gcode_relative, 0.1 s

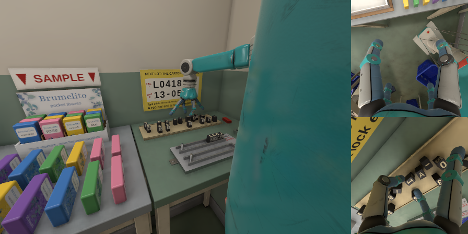R 384 -651 57, 0 0 -100, -85 52 0, 31, tips 0 -22 123, 93 0 111, 0 22 123, -96 0 109. L 378 179 345, 0 0 -100, 0 -100 0, 126, tips 0 73 123, 73 0 123, 0 -73 123, -73 0 123. Base. Head -60 22. Camera 123 -80 284, 47 -80 -37, -86 -51 0

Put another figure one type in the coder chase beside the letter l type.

T1 G91 G1 X-0.7 Y0.4 Z-2.3 A0.0 B0.0 C0.0 S30.8
